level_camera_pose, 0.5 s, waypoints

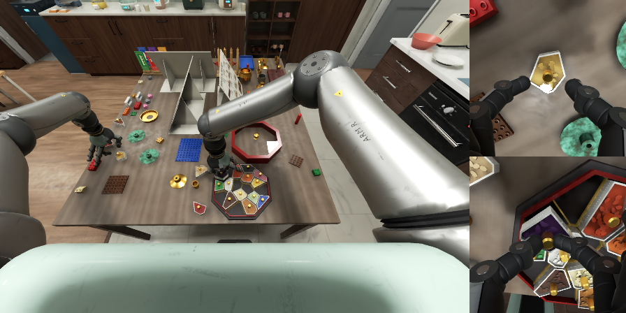R -62 635 345, 3 100 1, 95 -3 32, 8, tips 0 -14 144, 23 79 145, 0 12 146, -23 87 141. L -619 643 480, -18 98 9, 52 2 85, 35, tips 0 27 145, 23 -103 129, 0 -26 147, -23 -102 129. Base. Head 0 56. Camera 722, 0 83 56, 100 0 0
R485659336503600501595497532008t500500500i500500500m500500500r500500500 L345661370482598509552502585035t500500500i500500500m500500500r500500500 B500500500 E500500

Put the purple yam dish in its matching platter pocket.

R485659336503600501595497532000t500511495m500484493 L346660370482598509552502585036 E501499
